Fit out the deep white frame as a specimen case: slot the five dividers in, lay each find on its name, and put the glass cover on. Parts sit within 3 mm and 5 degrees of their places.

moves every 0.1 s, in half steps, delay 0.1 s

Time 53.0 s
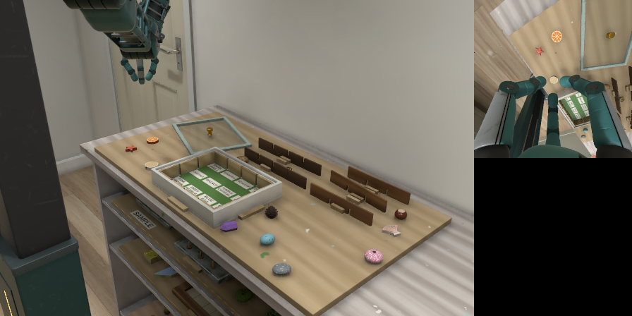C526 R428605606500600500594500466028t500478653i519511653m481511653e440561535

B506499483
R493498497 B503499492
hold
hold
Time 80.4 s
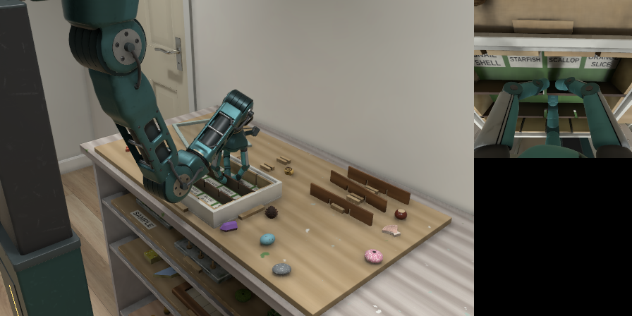C526 R492659543494600495517496402019t500481652i514508651m484509652e459627483

Ri503502501m498501500
Rt500501500
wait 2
R500490500
R500474500
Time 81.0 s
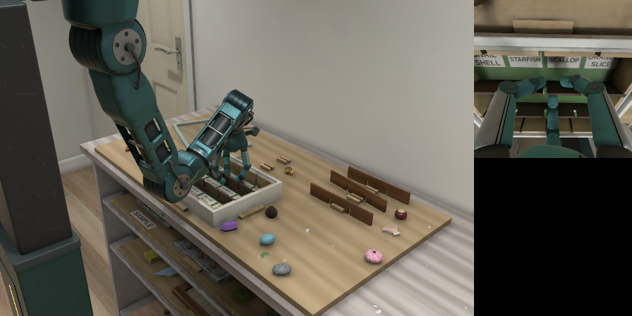C526 R492659543494600495517496402029t500478652i520511653m481511652e459627483

R500466500
R500468500
R500478500
R500490500
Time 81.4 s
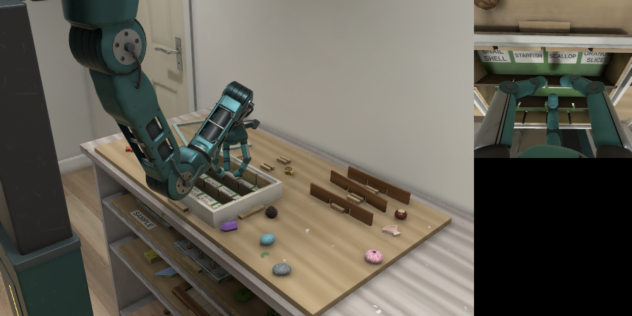C526 R492653543494600495517496402029t500478652i520511653m481511652e461626485

hold
hold
hold
R500496500
R500486500e500484500
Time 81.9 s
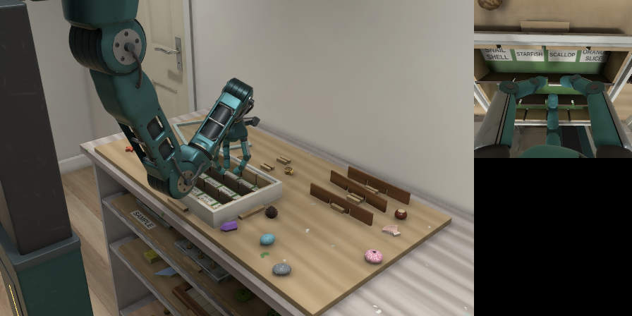C526 R492652543494600495517496402029t500478652i520511653m481511652e461626485

R500478500e499474498
R500480500e499476498
hold
hold
